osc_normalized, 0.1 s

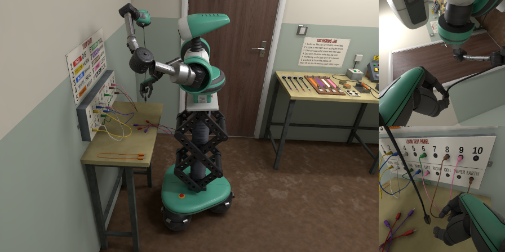R 349 -102 930, -6 63 -77, 99 10 0, 11, tips 15 29 124, 16 65 125, 7 44 74, -10 40 66, -21 39 60. L 351 -119 1385, 28 -82 -51, 94 33 -1, 1, tips 16 -35 124, 16 -57 126, 7 -45 62, -10 -43 56, -22 -42 51. Base. Camera 35 1625 1768, 1 -85 -52, -100 -3 4

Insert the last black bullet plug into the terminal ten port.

[-0.001, 0.030, 0.000, -0.001, 0.002, -0.006, 0.78, 0.000, 0.000, 0.000, 0.000, 0.000, 0.000, 0.000, 0.000, 0.000, 0.000, 0.000, 0.000, 0.000, 0.000, 0.000, 0.000, 0.000, 0.000, 0.000, 0.000, 0.000, 1.00, 0.000, 0.000, 0.000, 0.000, 0.000, 0.000, 0.000, 0.000, 0.000, 0.000, 0.000, 0.000, 0.000, 0.000, 0.000, 0.000, 0.000, 0.000]
